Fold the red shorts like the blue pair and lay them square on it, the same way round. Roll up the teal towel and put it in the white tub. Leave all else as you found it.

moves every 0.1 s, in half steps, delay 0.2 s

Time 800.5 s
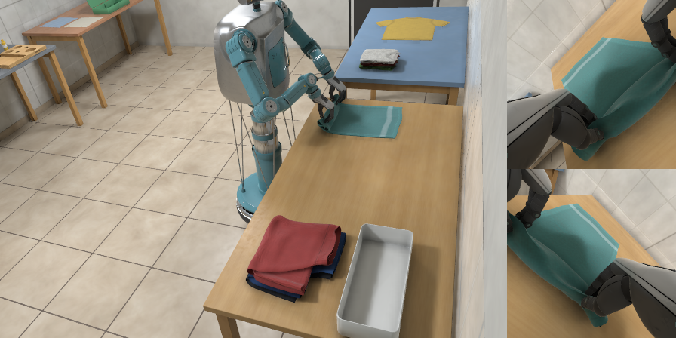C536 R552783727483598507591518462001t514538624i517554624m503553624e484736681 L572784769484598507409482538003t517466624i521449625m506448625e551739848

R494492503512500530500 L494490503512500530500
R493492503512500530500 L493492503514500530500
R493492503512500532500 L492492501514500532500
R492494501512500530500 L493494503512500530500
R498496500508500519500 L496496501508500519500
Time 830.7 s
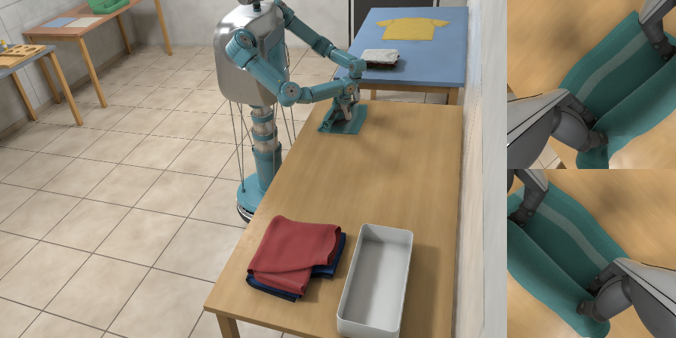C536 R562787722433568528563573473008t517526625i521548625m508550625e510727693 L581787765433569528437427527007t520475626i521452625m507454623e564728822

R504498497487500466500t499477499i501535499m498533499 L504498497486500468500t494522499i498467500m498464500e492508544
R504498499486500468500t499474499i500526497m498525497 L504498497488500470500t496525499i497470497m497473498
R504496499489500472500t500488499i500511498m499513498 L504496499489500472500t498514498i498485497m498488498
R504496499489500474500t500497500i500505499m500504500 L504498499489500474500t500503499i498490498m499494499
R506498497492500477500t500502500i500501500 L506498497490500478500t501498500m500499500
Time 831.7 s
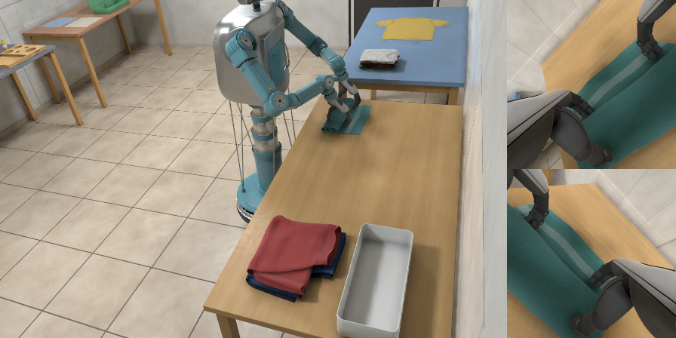C536 R566786721477597510589525462068t515505624i521588625m504589625e495733684 L585787764477597510411475537070t515495624i521410625m504411625e559734840

R502484500496500489500e496496491 L502484500496500489500
R500472500495500487500e495494487 L498470500496500489500
R498464500493500487500 L498464502495500487500
R494466501494500489500 L494466503496500489500
R481476508496500491500 L481478508496500491500
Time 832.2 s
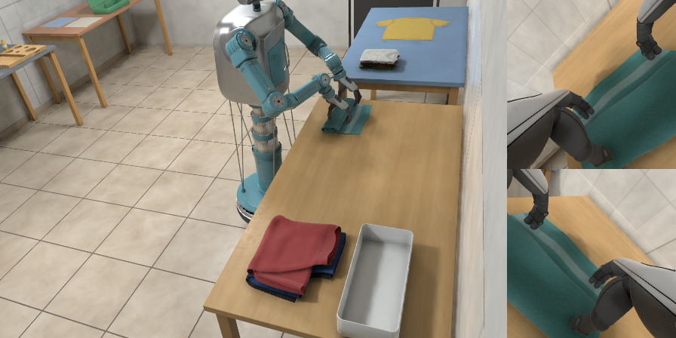C536 R568782721488599506591514462068t515505624i521588625m504588625e493733682 L586782763487599505409486538068t515495624i521412625m504411625e558734843

R466488515499500492500 L468488512496500491500
R458494516497500493500 L460494516497500493500
R460496516497500493500 L459496518497500493500
R461496518497500494500 L461496518497500493500e486504523
R462496515497500494500 L462496515497500494500
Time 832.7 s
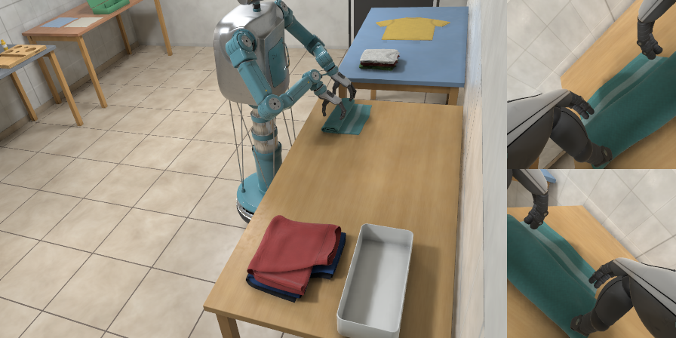C536 R562777723496600502592505461068t515505624i521588625m504588625e488734680 L581778766496600502408495539068t515495624i521412625m504411625e556735848

R475498509 L475498509
R491500504
hold
hold
hold
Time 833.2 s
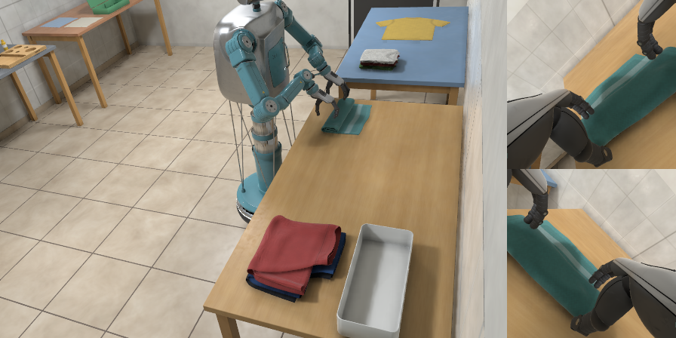C536 R555777726500600500592500461068t515505624i521588625m504588625e484736680 L574777769500600500408500539068t515495624i521412625m504411625e553736852

R502520500499500496500 L507520497499500496500
R504542497497500493500e488506502 L517540493499500492500
R507552497496500491500e486508503 L517550495496500491500
R509548496496500491500e489508506 L513548495496500491500
R506536499 L508536499
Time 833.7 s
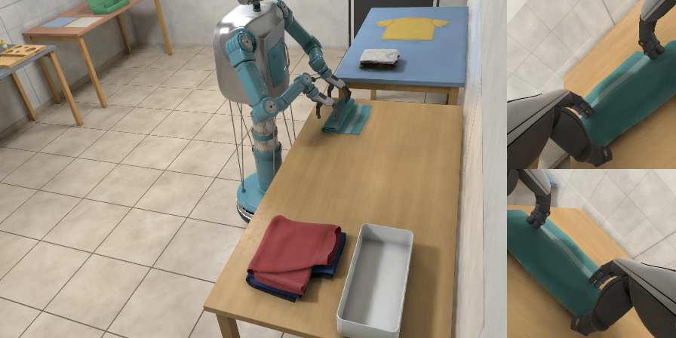C536 R555782726503600498592497461068t515505624i521588625m504588625e483737681 L576782768503600499408503539068t515495624i521412625m504411625e552737852

R504524499499500496500 L504524499497500496500
R502520500 L502522500
R500520500 L500522500
L500518502
L500516502
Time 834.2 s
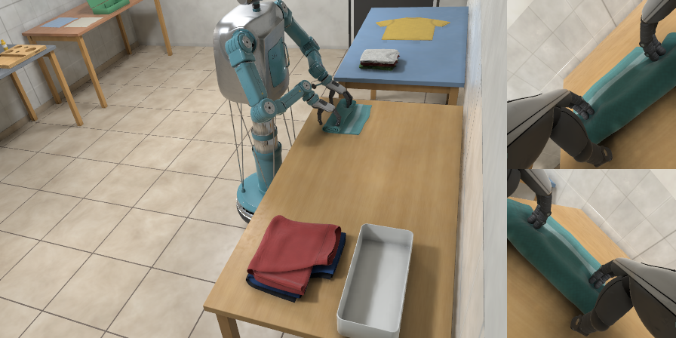C536 R557789725508600497592491461067t515505624i521588625m504587625e481738682 L578789767508600496408509539067t515495624i521413625m504413625e549739852

R500512498i500501501m501501501 L500516502503500504500
Rm501502501 Lm500498501
Li500497500
hold
Rt500506501i500497500m500495501 L502514502t500494500i500506500m500505501
R504512497501500504500 L504514501
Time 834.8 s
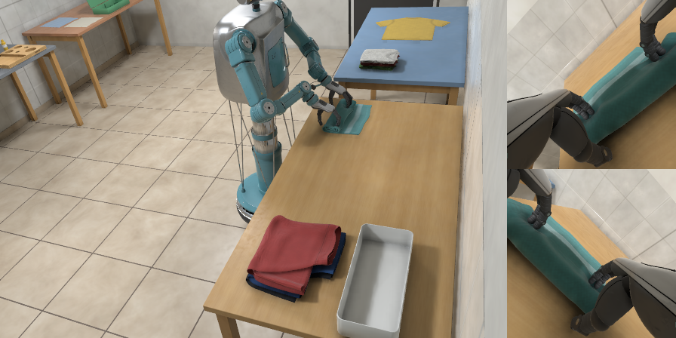C536 R557789725509600496592490461067t515505624i521587626m504587625e480739682 L578790767510599495408511539067t515495624i521413625m504413625e549739852

R506512497t500506500 L506514501t500494500
R504512497501500504500i500496500m500495501 L504516501503500504500t500495500i500506500m500505500
R504512497t500503500i500496500m500495501 L504516501t500495500i500506500m500505500
R506512497500500502500t500504500i500495500m500495500 L504516501503500504500m500504501
R504512497i500495500m500495500 L504514501t500496500i500505501m500504501
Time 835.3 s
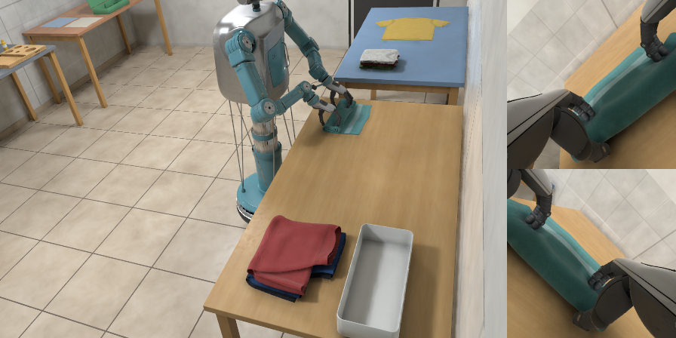C536 R558789725510599496592489461055t516512624i521582626m504582625e481739683 L579789766511599495409512539054t515487624i521419625m504419624e549739852

R504512497t500504500i500495500m501495500 L504514501503500504500t500496500i500504501m500504501
R504512497500500502500t500504500i500495500 L504516501t500496500i500504500m500504501
R504512497t499504500i501495500m500496501 L504516501500498502500t500496500i500505500m500504501
R502514498500500502500t499504500i500495500m500496501 L504516501t500496500i500505500m500504501
R504512497500500502500t500504500i500495500m500496501 L502516502502500502500m500503501
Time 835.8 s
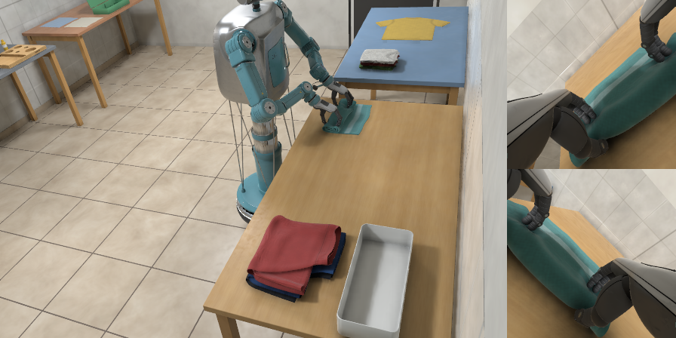C536 R560789724512599495591487461043t516517625i521575625m504575625e481739683 L581789765512599495409513539041t515482624i521426625m504425624e549739851

R502512498500500500500t500505500i500495500m500496501 L502516502502500502500t500496500i500504500m500503501
R502512498t500505500i500495500m500496501 L504516501502500500500i500504500m500503501
R502514498500498500500t500505500i500495500m500496501 L504516501500500500500t500496500m500503501
R504514497500498498500t500506500i500495500m500495500 L502516502500500500500t499496500i500503501m500503501
R504514497498500498500t500506499i500495500m500495500 L504516501500500500500t499496500i500503501m500503501
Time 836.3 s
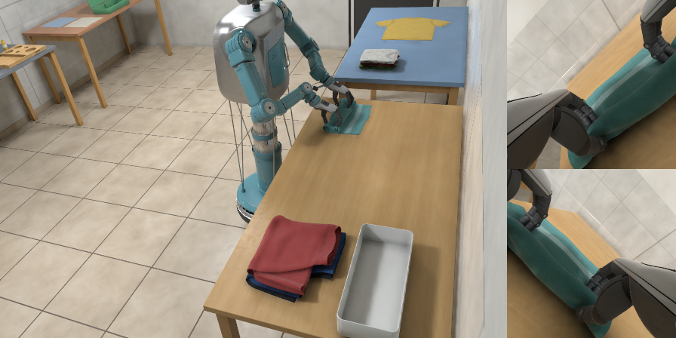C536 R561789724514599494591485461034t515521625i521570625m504570625e481739683 L582789765515599494409516538032t516478624i521431625m504431624e549739851

R504514497498500498500t500507499i500495500m500496500 L504516501500500498500t500495500i500503501m500503501
R504514497499500496500t499507499i500495500m500496500 L504516501499500496500t500495500i500505500m500503501
R502514498499500494500t499501500i500495500m501496501 L504516501499500496500t500494500i500505500m500503501
R504514497497500494500i500494500m501496501 L504518501499500494500t500493500i500505500m500503501
R503514495495500493500i501494500m500496501 L504518501499498492500t500498500i500505500m500504501e496502501
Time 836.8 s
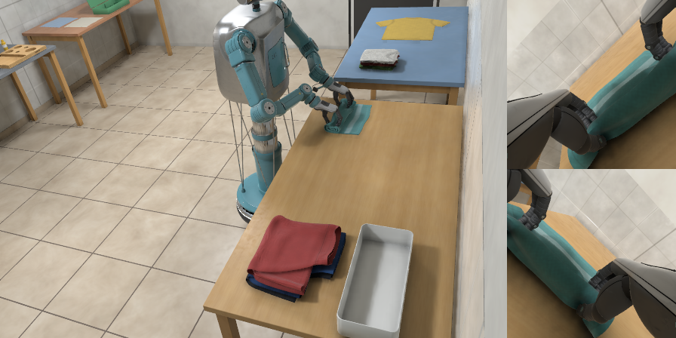C536 R563789723520598492590478462023t516525625i521564626m504564625e480739683 L583789764520597491410522538023t515475625i521437625m504437625e548740851

R503514495494500489500i501493499m500495500 L504518501498498488500i500506500m500504501
R503516495493500485500i500492499m500495500 L506518501495500487500i500501499m500505500
R503516495495500487500i500497499m500495500 L504518501496500489500m500505500
R501516496497500494500m500495500 L505518503499500494500t499497499m500505500
R501516496t500510498i500494498m500498499 Lt500488498i500506499m500502499
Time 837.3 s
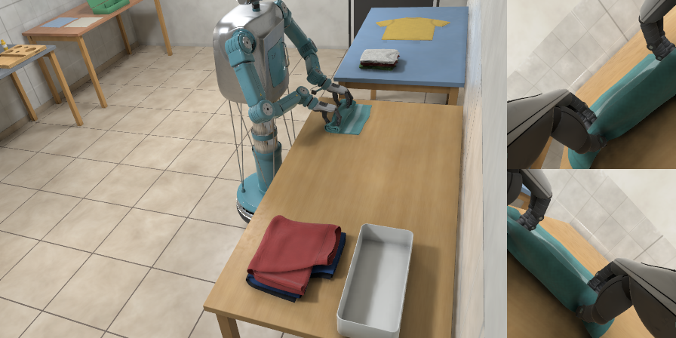C536 R564789723530595488587468463022t516522625i521558626m504559625e478740684 L584789764530594487413533537020t516476625i521442626m504441625e546740852

Rt501523494i499485495m501494497 Lt501476493i499514496m500506497
Rt503534488i498478490m501490494 Lt503465487i499521492m501509495
Rt503535486i498476489m501489494 Lt503464485i499522490m501511495
Rt504532487m500488494
Rm500489495
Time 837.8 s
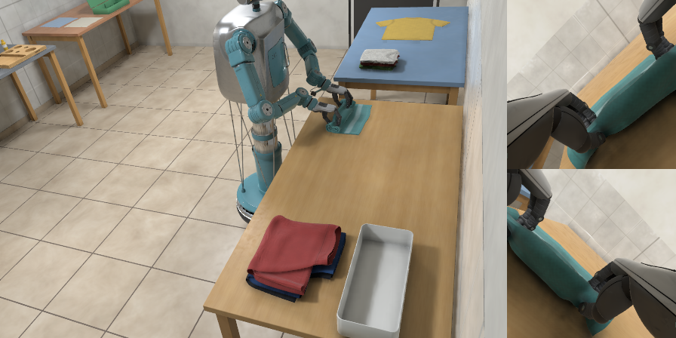C536 R564789722533593486586464464012t515529623i524555625m505557625e477741685 L584789763533593485414536536012t517470624i523444625m504443625e546741852

Ri497477489m500488495 Li500521490
R499514494501500504500t504531488i498476489m501487495 L505514505503498504500m500511495
R499506494505502513500t504531487e511492492 L505508505506498511500t503467486i501522490
R499500496506502521500t504532487i497476489 L505500503510500521500
R499494496509500527500i497475489m500486494 L505494503511500524500m501511495
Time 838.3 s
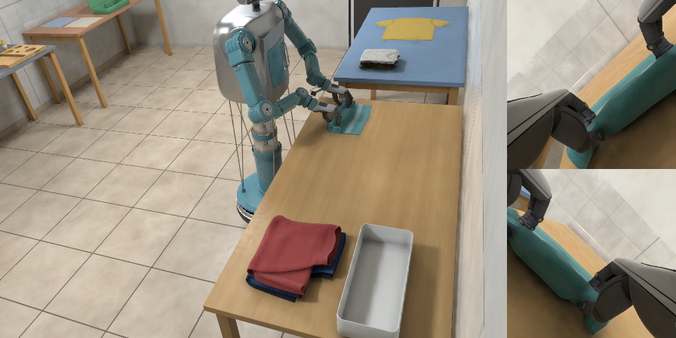C536 R564789723533594487586465464011t515530623i522555626m505557625e477741685 L584789764532594486414535536010t517469624i522445625m504443624e546741852

R497490496509500527500t504533487 L503490506511498526500
R493488497509500529500t504534486i497475488m499486494 L497488507513498528500i500522490m501511496
R490488502512500532500t504535485 L491488506514500530500
R490486502513500534500t505536485i497476488m499486494 L491488506514500532500t503466485
R490486502512500532500 L491488506514500532500t503465485i499522490m500510495
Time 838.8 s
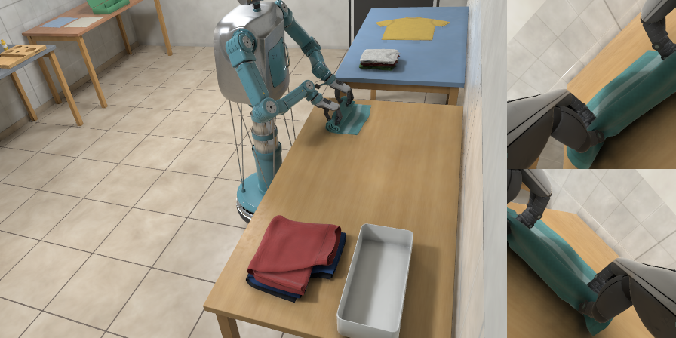C536 R563786723511599496591489461010t514529624i522552626m505555626e482738682 L583786764511599495408512538009t516469624i520446625m505445624e551738850

R490486502512500532500t505537485i497476488e529482494 L491486506514500532500e527482483
R490486502512500532500t505538484i497476488m503487493 L491486506512500532500
R490488502513500534500t505539484i497476488m503487494 L491488504513500534500t503464484i499522489m500510495
R491492504515500534500i497476488 L491492504515500536500t503463484
R491494504515500536500 L491494506515500536500m501510496
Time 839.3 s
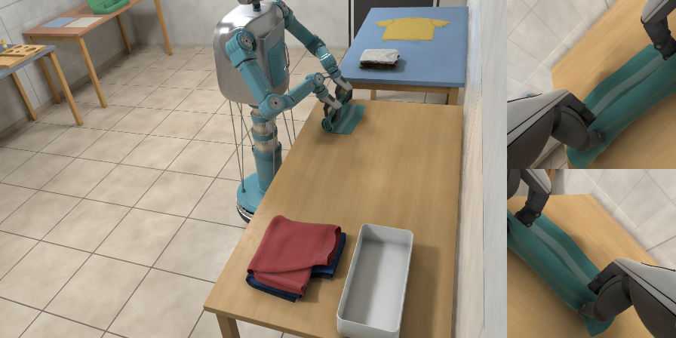C536 R559783724482598508590520462009t514527625i521550626m505553625e490734681 L580783766482598507410481538008t517470625i520447625m504447624e557735846

R490494502515500536500i497476488 L491494506515500536500
R491494504515500536500t505541483m500487493 L491494506515500536500i498522489m501510496
R492496501513500536500 L493496503515500534500
R500500498513500534500i497477488m501487494 L498500500515500534500i498522489m500510495
R507504497513500534500 L507502497515500534500t502462483i497522489m501510495
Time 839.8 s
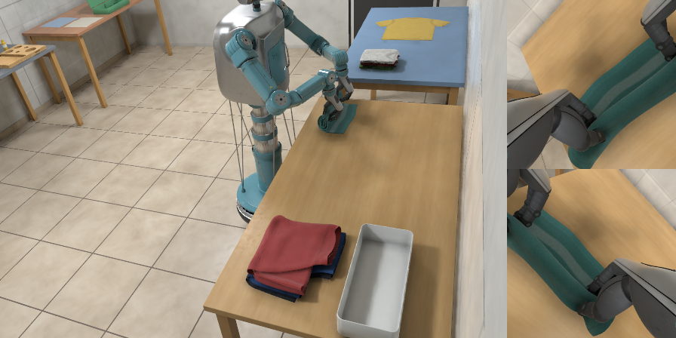C536 R556781726455587520580549466009t514526625i521549625m504552625e497732684 L576781768455587519420451534007t517470625i521448625m505448624e561732838

R511506496515500534500t506543483 L511504496515500534500t502461483
R513506495514500530500m503488494 L513506495512500530500
R517506493508498519500e536478516 L515508493508500519500i497522489
R521508490t505544482m502487493e528478507 L519508492m501510495
R524510489e521480504 L523510492
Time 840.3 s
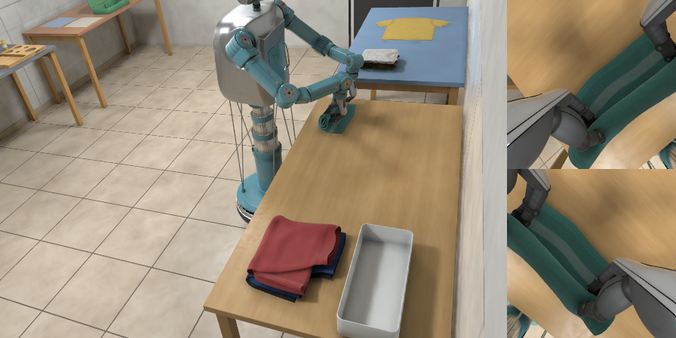C536 R557781725430565530560576475009t514525626i521548625m506551625e507728690 L577781767430565529440424525007t517471625i521449625m504449624e564728826

R524510489e520482508 L525510491i497522489
R524514489e518486511 L525514491
R522516490500500498500 L523516492498500498500
R522518490 L523518492
R521516490497500496500 L521516492500500498500
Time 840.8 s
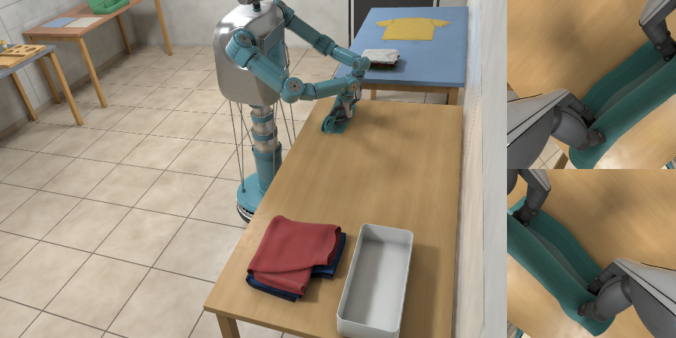C536 R563783723429564530559577476009t514525626i521548625m502550625e514723693 L582783765429564530441423525007t518471625i521449625m506450624e565725819

R513510495 L513510495500500498500
R506504497 Lt502460482
hold
hold
R502500500495500487500t505543483m503488494 L502500500495500485500t502461484
